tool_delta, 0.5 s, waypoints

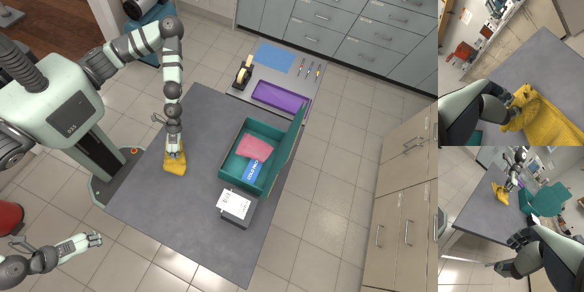R -370 774 34, 0 100 0, 82 -1 57, 40, tips 13 13 104, 17 66 105, 3 65 105, -10 66 102. L -151 871 391, 0 100 -6, 0 6 100, 2, tips 13 -32 103, 17 -46 105, 3 -47 104, -11 -42 103. Base. Camera 929, 5 89 44, 100 -5 0

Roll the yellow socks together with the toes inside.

R500500500500500500501t500500500i500500500m500500500r500500500 L500496491500500500498t501485494i499511496m500504499r500502499 B500500500
